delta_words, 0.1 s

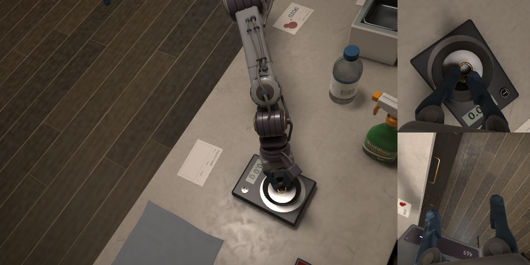R -332 597 790, 9 99 -8, -99 8 -9, 72. L 24 861 339, 6 90 -44, -99 0 -15, 10. Base. Camera 926, -18 85 50, 98 21 0

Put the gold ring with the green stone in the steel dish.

R right 0 L right 2 down 10 tipaway 0 close 9
